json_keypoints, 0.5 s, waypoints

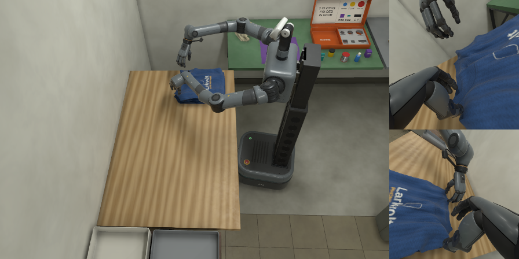R 672 -186 172, -1 -3 -100, 35 94 -3, 57, tips 17 10 124, 27 83 125, 6 84 125, -16 84 121. L 694 3 77, -1 2 -100, -53 85 2, 37, tips 17 -20 124, 26 -73 125, 6 -74 124, -15 -74 121. Base. Camera 167 1461 1758, 16 -56 -81, -97 -22 -5
{"right": {"points": [673.3, -183.1, 291.7, 658.6, -222.5, 172.9, 685.5, -150.5, 170.6], "thumb": [16.7, 10.1, 123.8], "index": [26.9, 83.3, 124.8], "middle": [5.6, 83.5, 124.6], "ring": [-15.9, 83.8, 120.7]}, "left": {"points": [695.4, 0.9, 197.1, 679.1, 26.7, 77.6, 708.8, -21.3, 76.5], "thumb": [16.6, -20.4, 123.8], "index": [25.9, -73.1, 125.0], "middle": [5.6, -73.7, 124.4], "ring": [-15.0, -73.7, 121.0]}, "base": [0.0, 0.0, 0.000]}

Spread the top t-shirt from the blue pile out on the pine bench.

{"right": {"points": [671.0, -187.6, 298.4, 660.7, -224.5, 178.3, 683.0, -150.4, 178.5], "thumb": [16.9, 9.5, 123.8], "index": [26.7, 83.9, 124.8], "middle": [5.6, 83.7, 123.9], "ring": [-15.7, 84.0, 120.7]}, "left": {"points": [698.5, 1.4, 176.6, 685.1, 26.1, 56.5, 712.6, -23.7, 56.7], "thumb": [17.0, -21.1, 123.8], "index": [26.1, -72.9, 125.0], "middle": [5.6, -73.8, 124.5], "ring": [-15.2, -73.6, 121.0]}}
